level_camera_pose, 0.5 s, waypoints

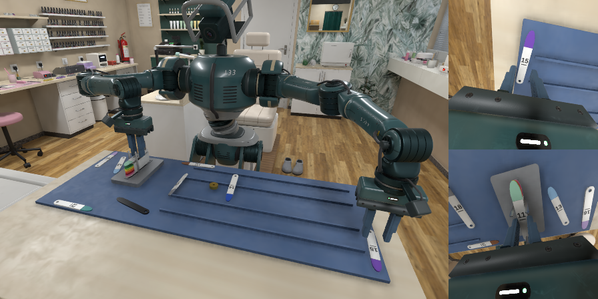R -280 363 744, 0 100 0, -96 0 28, 17. L 329 397 420, 1 100 1, -94 0 34, 30. Base. Camera 442, 0 43 90, 100 0 0
R430591436500600500404500528017 L582599355501600501406500534030 B500500500

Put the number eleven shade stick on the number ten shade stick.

R430592436500600500404500528030
